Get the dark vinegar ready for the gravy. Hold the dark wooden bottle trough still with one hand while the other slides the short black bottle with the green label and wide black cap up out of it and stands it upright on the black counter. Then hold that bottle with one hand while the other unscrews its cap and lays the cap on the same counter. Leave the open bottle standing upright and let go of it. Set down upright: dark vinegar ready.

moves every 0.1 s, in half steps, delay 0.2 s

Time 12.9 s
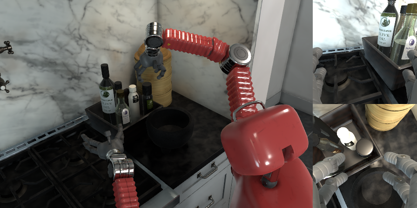C533 R488650545486591540595500532060t518462647i518538647m482538646r482462647e573624521 L441684485460510591592500540126t518574647i518426647m482426647r482574647e489707359

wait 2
Le488484489
Le477466480
Le476458479
Le478458482
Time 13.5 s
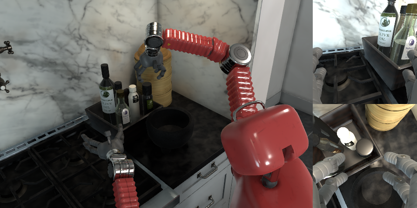C533 R488650545486591540595500532060t518462647i518538647m482538646r482462647e573624521 L442685485460510591592500540126t518574647i518426647m482426647r482574647e488706358

L503498500e481458482
R501502501t500502500i500498500m500498500r500502500 L501500501e484460488
R498516507t500505500i500495500m500495500r500505500 L499500511e493470504
R496536517t500509498i500488498m500488498r500512498 L496504525
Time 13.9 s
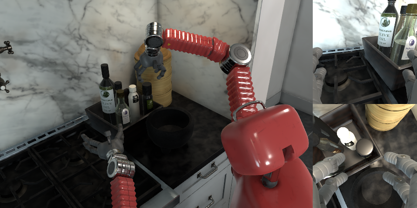C533 R488650545486591540595500532060t518462647i518538647m482538646r482462647e573624521 L441684485460509591591500540126t518574647i518426647m482426647r482574647e484698354

R491556529t500501500i500499500m500499500r500501500 L495510542499500499500
R490570536t500501500i500498500m500499500r500502500 L494512554
R490570533i500503501r500497501 L491512556497500500500
R493560528 L492512553
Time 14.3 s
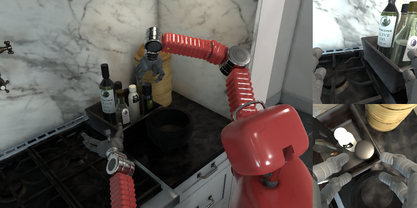C533 R487655547486591540595500532047t518468646i518531646m482531646r482469646e573627523 L441685489460509591592500540126t518574647i518426647m482426647r482574647e484693358

R495544521 L497514532
R496530514 L499518511
R498516507 L500518500
L501512499e500506500
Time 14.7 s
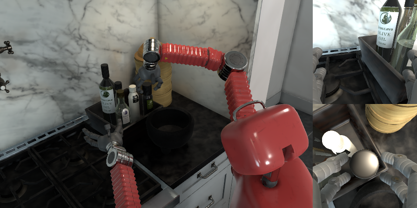C533 R484670554486591540595500532050t518467646i518533647m482533646r482467647e572634527 L439689500460511591592500540126t518574647i518426647m482426647r482574647e488689369

L501508499e499502499
Le499500499
L500506500
hold
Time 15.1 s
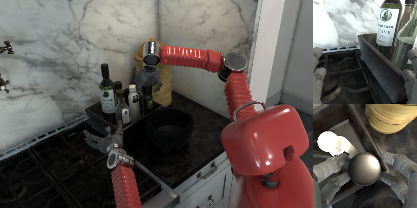C533 R484673555486591540595500532050t518467646i518533647m482533646r482467647e572636528 L439691500460510591592499540126t518574647i518426647m482426647r482573647e489690369

Rt500501500i500498500m500499500r500502500
Rt500505500i500495500m500496500r500505500
Lr500502499
Rt500505500i500495500m500496500r500505500
Rt500505500i500495500m500496500r500505500
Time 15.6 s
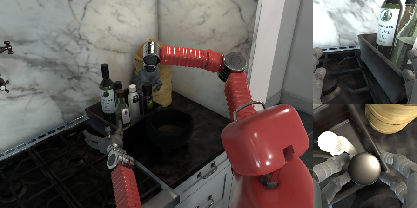C533 R484672555486591540595500532045t518470646i518531647m482531646r482469647e572636528 L439691500460510591592498540126t518574647i518426647m482426647r482573647e489690369

Rt500505500i500495500m500496500r500505500
Rt500505500i500495500m500496500r500505500
Rt500505500i500495500m500496500r500505500
Rt500499500i500495500m500496500r500505500
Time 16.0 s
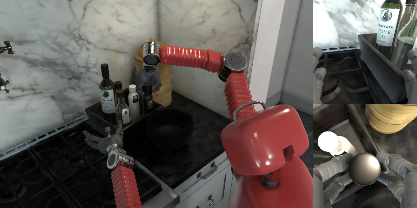C533 R484672555486591540595500532033t518476647i518525647m482526646r482475647e572636528 L439691500460510591592498540126t518574647i518426647m482426647r482573647e489690369

Rt500499500i500499500m500496501r500505500
Rm500496501r500501500 Lr500502499
Ri500500499m500499500
Rt500513496i500480493m500483494r500518493
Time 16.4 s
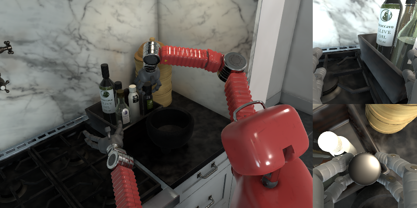C533 R484672555486591540595500532032t518476647i518524647m482523647r482478647e572636528 L439691500460510591592498540126t518574647i518426647m482426647r482573647e489690369

Rt500524490i500465484m500468484r500534483 Lr500503499
R501494501t500524490i500466484m500468484r500535483
R501476501496500498500m500470485r500533484
R501450501493500498500t499522490i500465483m500468484r500535482
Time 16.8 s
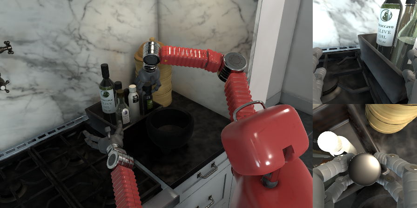C533 R484673555486591540595500532026t519479646i518521646m482520646r482480646e572636528 L439691500460510591591498540126t518574647i518426647m482426647r482574646e489690369

R501422499492500497500t499525488i500461479m500464480r500539478
R503404497492500497500t499528486i500458475m500460476r500542475
R506396497t500529486i500456474m500458475r500544473
R510396496497500500500 Lr500503500
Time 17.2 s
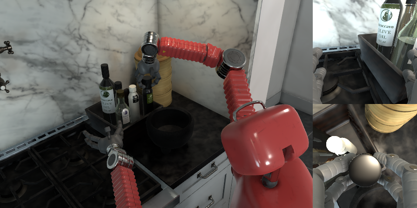C533 R484662555489593535595500532025t519480645i518521646m482520646r482480646e570630525 L439691500460510591592498540126t518574647i518426647m482426647r482574647e489690369

R510408496t499527486
R507424496
R506442497e487480482 Lr500502499
R506456497
